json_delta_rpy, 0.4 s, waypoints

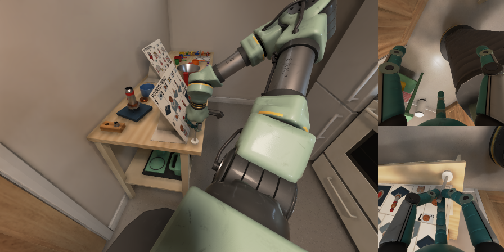R 299 -511 118, 17 -22 -96, 24 95 -18, 5, tips 0 -11 146, 8 5 146, -9 6 147. L 282 136 222, 0 0 -100, 0 -100 0, 142, tips 0 82 147, 71 -41 147, -71 -41 147. Base. Head -59 41. Camera 67 -74 551, 39 -64 -66, -85 -52 0

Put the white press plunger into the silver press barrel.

{"right": {"position": {"x": 0.4, "y": 0.2, "z": 39.0}, "rotation": {"roll": -0.1, "pitch": -0.1, "yaw": 0.0}, "grip": 0.00, "thumb": {"thumb_x": 0.0, "thumb_y": 11.2, "thumb_z": -5.9}, "index": {"index_x": -12.7, "index_y": -7.2, "index_z": -8.5}, "middle": {"middle_x": 14.4, "middle_y": -8.6, "middle_z": -9.4}}, "left": {"position": {"x": -0.1, "y": 0.1, "z": 0.0}}, "base": {"forward": -0.2, "left": 0.1, "turn_left": 0.0}}
